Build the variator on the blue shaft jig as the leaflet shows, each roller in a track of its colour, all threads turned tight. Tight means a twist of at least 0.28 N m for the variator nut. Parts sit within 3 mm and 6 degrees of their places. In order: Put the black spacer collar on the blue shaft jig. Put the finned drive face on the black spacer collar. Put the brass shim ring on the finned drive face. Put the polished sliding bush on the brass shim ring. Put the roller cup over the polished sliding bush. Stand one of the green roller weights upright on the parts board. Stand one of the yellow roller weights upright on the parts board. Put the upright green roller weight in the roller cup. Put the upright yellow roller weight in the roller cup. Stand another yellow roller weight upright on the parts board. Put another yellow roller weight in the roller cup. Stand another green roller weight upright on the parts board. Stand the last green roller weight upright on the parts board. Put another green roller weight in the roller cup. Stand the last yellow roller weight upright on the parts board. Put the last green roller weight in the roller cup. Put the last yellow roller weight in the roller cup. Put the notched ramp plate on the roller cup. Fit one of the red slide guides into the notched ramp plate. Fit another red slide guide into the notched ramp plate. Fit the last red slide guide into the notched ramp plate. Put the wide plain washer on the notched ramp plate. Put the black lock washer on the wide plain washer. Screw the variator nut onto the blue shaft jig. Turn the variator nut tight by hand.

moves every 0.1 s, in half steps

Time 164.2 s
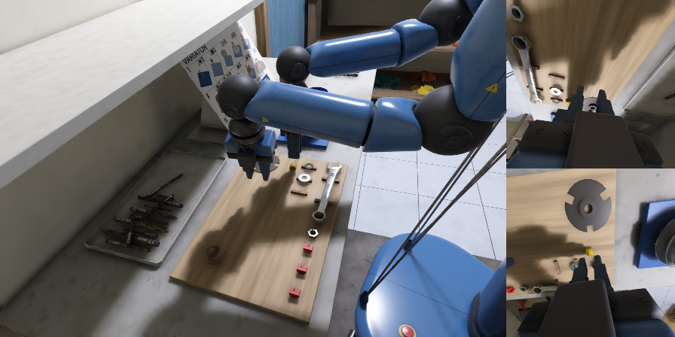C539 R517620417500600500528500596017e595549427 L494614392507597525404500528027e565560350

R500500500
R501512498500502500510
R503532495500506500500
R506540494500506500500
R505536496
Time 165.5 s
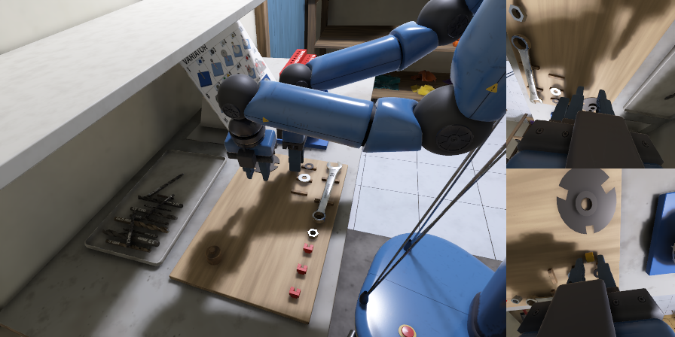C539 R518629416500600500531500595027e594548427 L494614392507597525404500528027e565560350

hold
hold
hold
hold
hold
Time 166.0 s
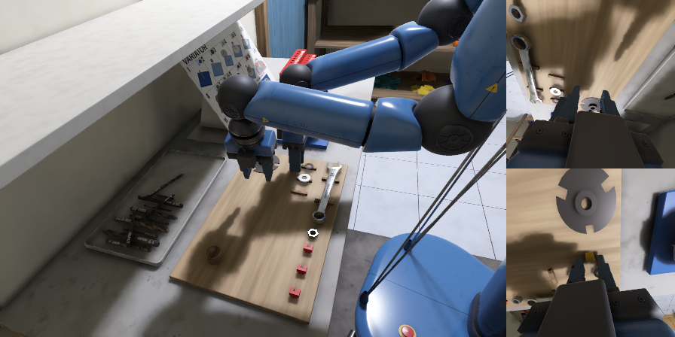C539 R518629416500600500532500595027e594548427 L494614392507597525404500528040e565560350

hold
hold
hold
hold
R500490507500496500497 L502502508497500501500
R502472523500492500500 L503508524494500501500
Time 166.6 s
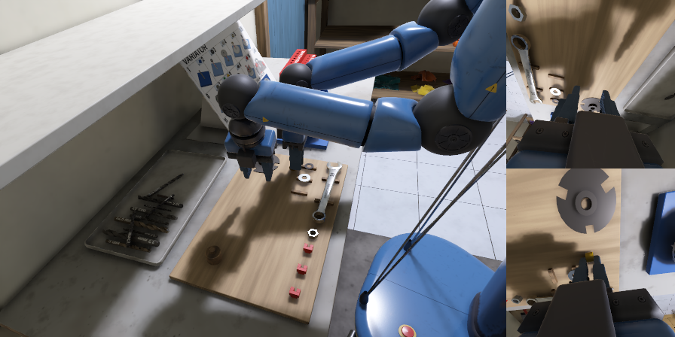C539 R518628416500600500531500595014e595549427 L494615393507597524404500528040e564560350

R507456548497488501500 L504514545491500503500
R512448573496482499500 L505522568485502504500
R514446588494476498500 L506526581482502505500
R515446594494476498500 L509526585482500505500
R513444593494476498500 L508526582484500506500
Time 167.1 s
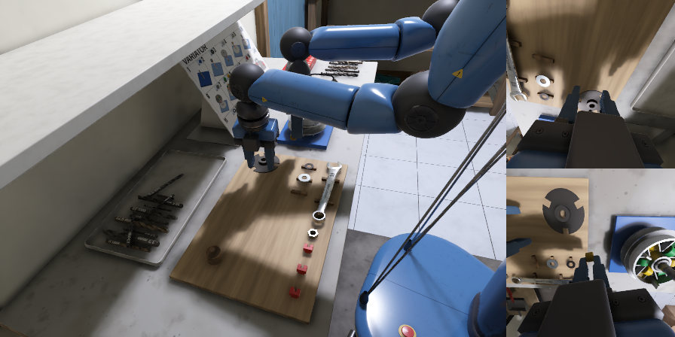C539 R521614436500600495514505599014e600552435 L495621411504599511404501529040e559557360

R513444593496476499500 L506526578484500506500
R513448593494474501500 L506520564488500504500
R515456594493472500500 L503512543493502503500
R513480575493474500500 L503506521496502502500
R506518542494478501500 L502500508
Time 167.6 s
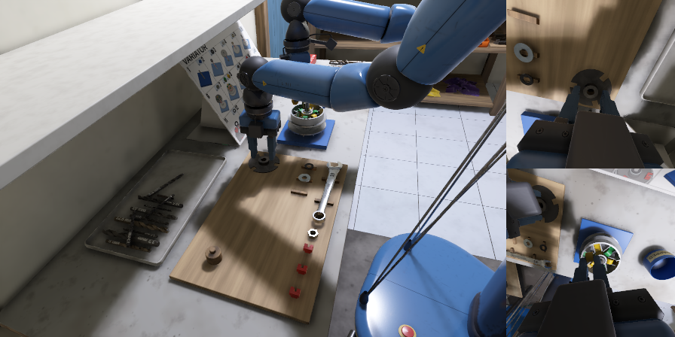C539 R524602460502599489489511599014e600551445 L496626426500600500405500530040e553552372

R502532516497484501500
R501518503
hold
R501500498
hold
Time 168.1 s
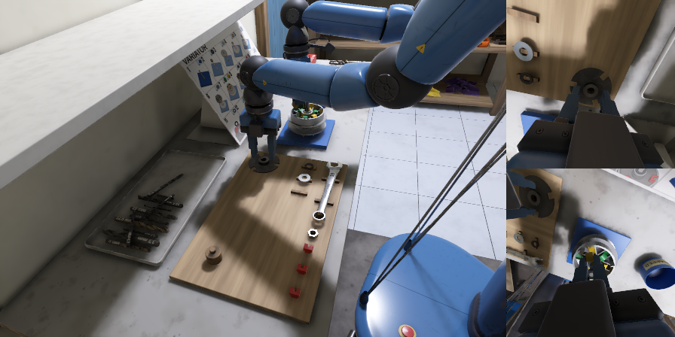C539 R524607462502599488482513598014e600551446 L496626426500600500405500530040e553552372

R502508501 L500506500
R502522501 L500518500
R501528498 L498524499
R501526498 L500522500
R501520498502502501500 L500516500
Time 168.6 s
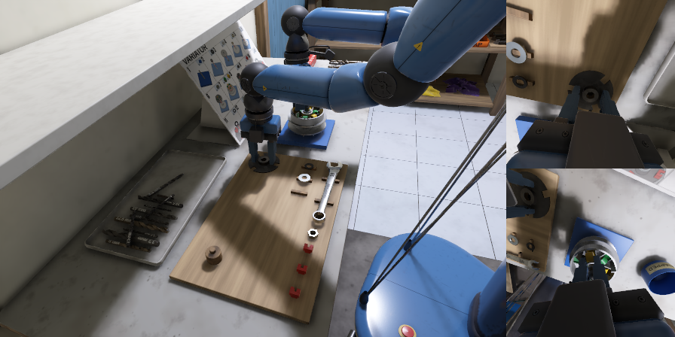C539 R525611462502599488482513598014e600551446 L496630426500600500405500530040e552551372

R500514500
R500508500500500500500
R500502500
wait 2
R500500500500500500503
hold
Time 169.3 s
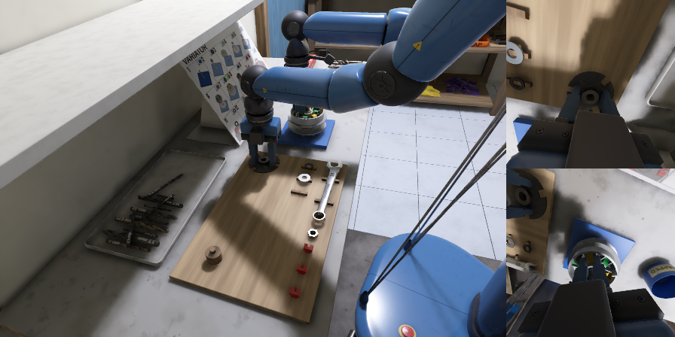C539 R525614462502599488483512598014e600551446 L496631426500600500405500530040e552551373

hold
R500498500
hold
hold
R501492498
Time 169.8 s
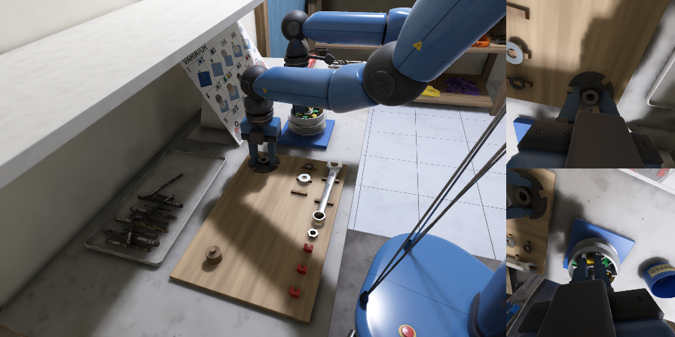C539 R524614462502599488483512598017e600551446 L496631426500600500405500530040e552551373

R501482498
R502466501506500502500
R499444504515500503500
R506438502518500502500
R517448497513500502500
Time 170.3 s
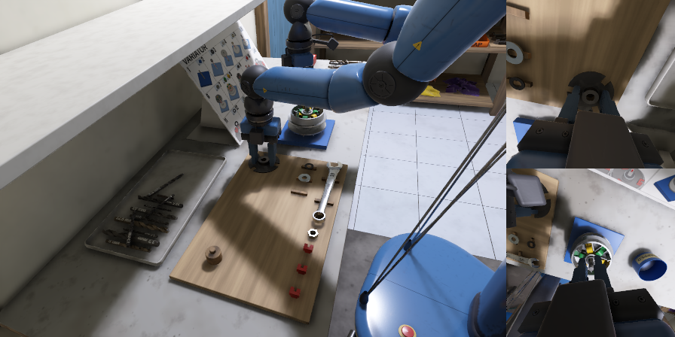C539 R525602462500600498482502598017e602552444 L496631426500600500405500530040e552551373

R519468493507500500500
hold
R503498499
R500500500500500500500
R500500500
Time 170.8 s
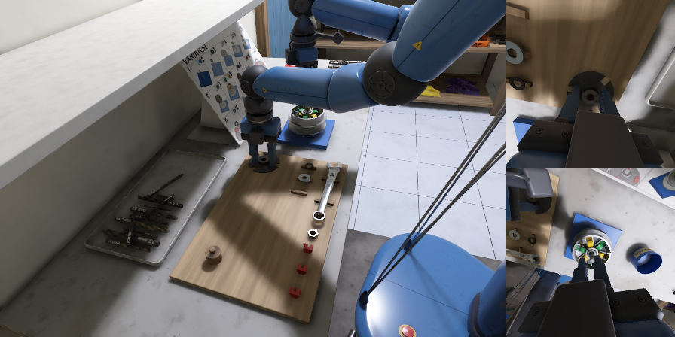C539 R527599462500600500483500598017e604553443 L496631426500600500405500530040e552551373

hold
L501498498500498500483
hold
L500500500
hold
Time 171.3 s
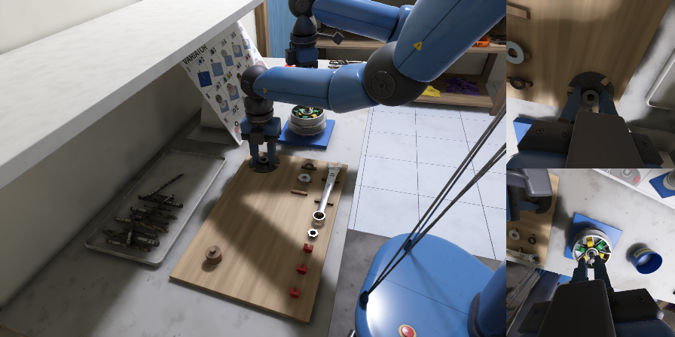C539 R527599462500600500483500598017e604553443 L496631426500600500404500529030e552551373

hold
hold
R510502499 L500486500
R530508498 L500464500500500500493
R557516497 L509442508
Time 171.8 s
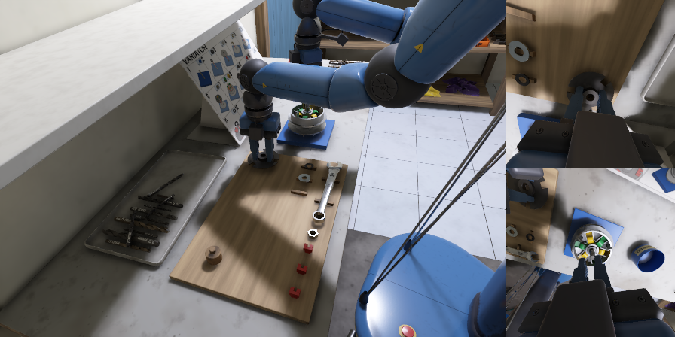C539 R532600462500600500483500598017e607555442 L496626426500600500404500529029e553552372

R584522496 L522422522
R601528495 L538422540
R607530494 L557436559
R607530494 L566450567498498499500
R605530493 L567454573
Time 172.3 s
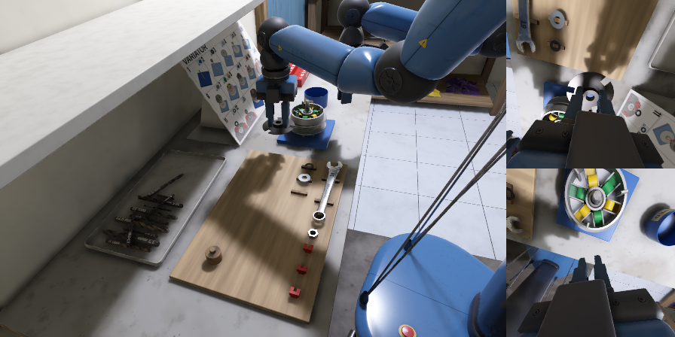C539 R560608460500600500483500598017e632562437 L510609440500600500404500528029e558552376

R603530493 L567456573
R599530496 L568454571
R580524495 L568458571500498500500
R551514495 L568468571
R526506498 L553492557501498498500
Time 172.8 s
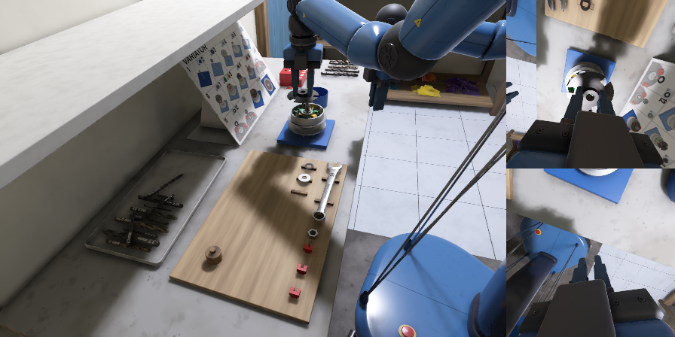C539 R580614459500600500483500598017e653561429 L528599460500600499404500527029e562548387

R509504501 L530524531
L509534511
L502518501
R499498497 L500502500502500501500
hold
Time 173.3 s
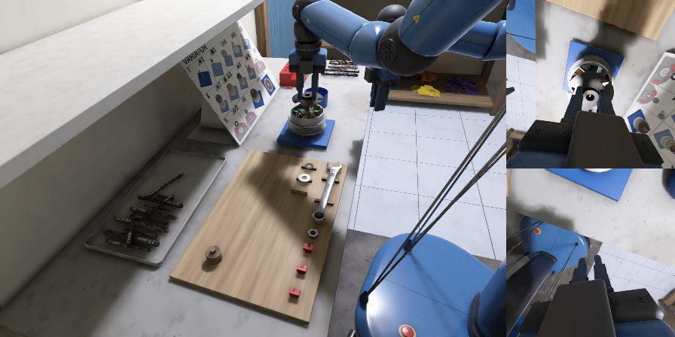C539 R581615459500600500483500598017e654561428 L531604463500600500404500526029e563547390

hold
hold
L500506500
L500512500
L500516500
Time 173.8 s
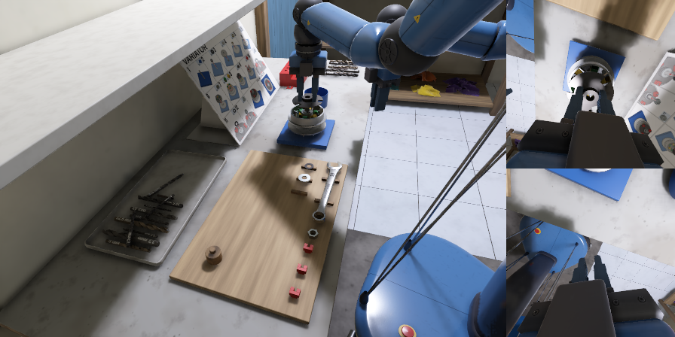C539 R581615459500600500483500598017e654561428 L531606463500600500404500526029e563547389

L500516500
L501518498
L500520500
L500518500
L500514500
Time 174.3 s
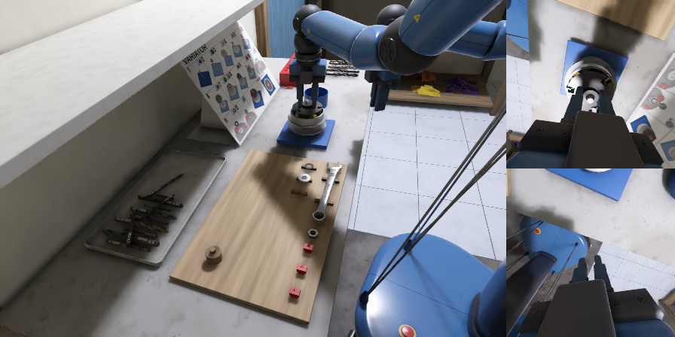C539 R581615459500600500483500598017e654561428 L531611463500600500404500526029e563546390

L501514498
L501514498
L500508500
hold
hold
L500502500500500500510
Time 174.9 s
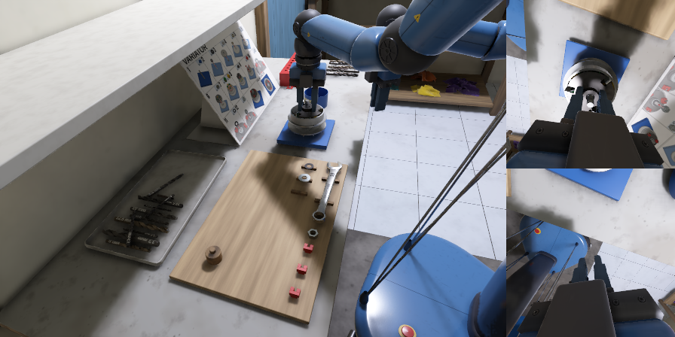C539 R581615459500600500483500598017e654561428 L531613463500600500404500527029e563546390

L500502500500500500507
hold
hold
hold
hold
L500488500
